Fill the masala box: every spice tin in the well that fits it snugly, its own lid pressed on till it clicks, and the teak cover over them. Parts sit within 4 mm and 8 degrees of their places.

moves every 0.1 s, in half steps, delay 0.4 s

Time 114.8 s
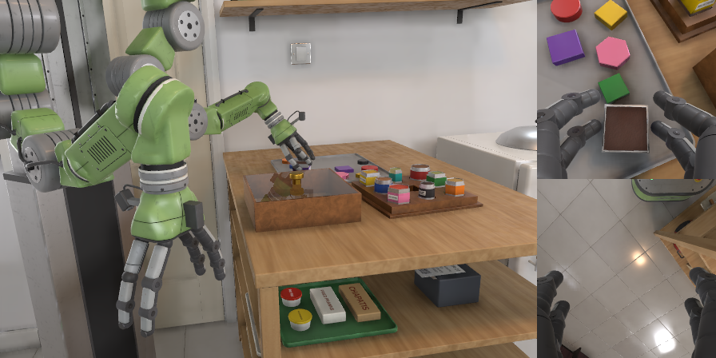C516 R461573376500600500548500588126t518426647i518574647m482574647r482426647e405535423 L520577576557582488479500402052t518534647i518466647m482465647r482535647e437534523

Lt500479492i500531488m500533488r500467488
L497496501t500483494i500525490m500531489r500469489
L497474501t500511503i500486504m500502500r500498500
L501448498i500476509
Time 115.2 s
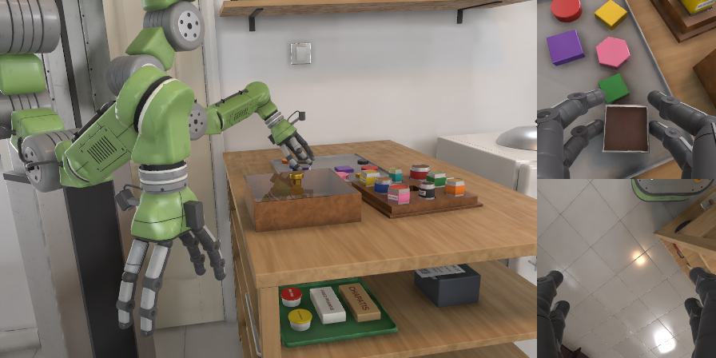C516 R461573376500600500548500588126t518426647i518574647m482574647r482426647e405535423 L520577576557582488479500402040t518528646i518472646m482469646r482532647e437534523

L512424493500498500500t500515505
L529414485499496502500m500504500r500496500
L558430473499494502500m500505500r500495500
L581456462500490500500r500494500
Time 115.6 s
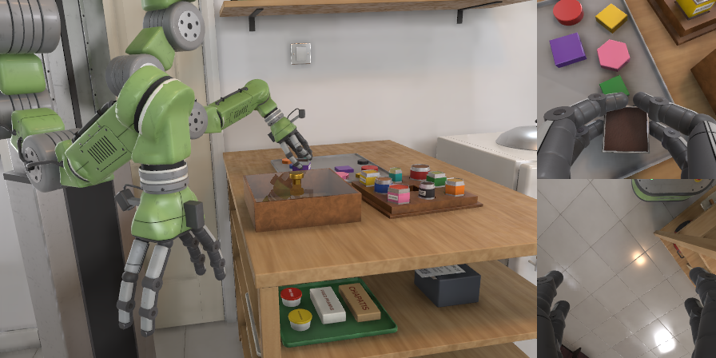C516 R461573376500600500548500588126t518426647i518574647m482574647r482426647e405535423 L520574576557582488479500402017t518519644i518487642m482469647r482531647e438533523

L593480454501488498500m500506499
L597492452501486498500t500501500i500498500m500504499r500495499
L600498451498486499500m500505499
L596498449499486497500
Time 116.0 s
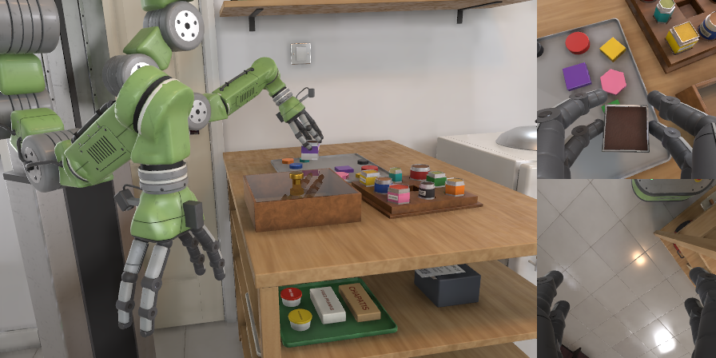C516 R461573376500600500548500588126t518426647i518574647m482574647r482426647e405535423 L529559571556582490482500402041t518529646i518472647m482469647r482531647e440528525

L593498445501486498500t500501500r500495498
L589498441501484498500
L582498433501482498500m500506498
L573498422501482498500
